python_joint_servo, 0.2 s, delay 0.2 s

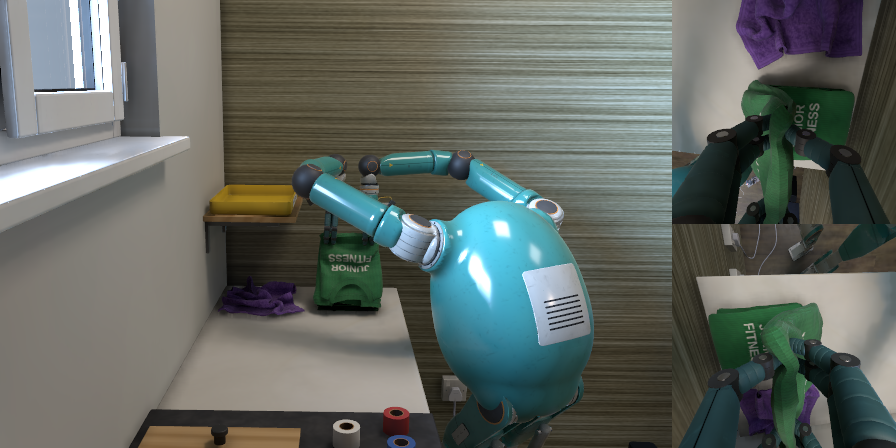R joints 140 24 -90 69 -55 86 102, 457 124 213, -10 6 -99, -86 49 11, 1, tips 0 -7 143, 12 11 146, -12 11 146. L joints 133 68 -93 91 -68 97 19, 522 227 215, -6 11 -99, 86 -49 -11, 2, tips 0 8 143, 12 -12 146, -12 -11 146. Torso joints 401. Base. Camera -1247 1226 702, 85 -49 -21, -50 -87 1
right.servo_j([2.441, 0.417, -1.563, 1.213, -0.961, 1.493, 1.781])
right.gripper.move(0.001)
right.move_thumb(0.000, -0.007, 0.143)
right.move_index(0.012, 0.011, 0.146)
right.move_middle(-0.012, 0.011, 0.146)
left.servo_j([2.315, 1.186, -1.631, 1.586, -1.192, 1.684, 0.331])
left.gripper.move(0.002)
left.move_thumb(0.000, 0.008, 0.143)
left.move_index(0.012, -0.012, 0.146)
left.move_middle(-0.012, -0.011, 0.146)
torso.move(0.401)
base.move(0.000, 0.000, 0.000)

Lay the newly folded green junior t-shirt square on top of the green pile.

right.servo_j([2.389, 0.426, -1.570, 1.173, -0.967, 1.490, 1.721])
right.gripper.move(0.000)
right.move_thumb(0.000, 0.009, 0.135)
right.move_index(0.012, -0.004, 0.139)
right.move_middle(-0.012, -0.002, 0.139)
left.servo_j([2.280, 1.102, -1.641, 1.483, -1.201, 1.688, 0.301])
left.gripper.move(0.000)
left.move_thumb(0.000, -0.008, 0.135)
left.move_index(0.012, 0.004, 0.140)
left.move_middle(-0.012, 0.003, 0.139)
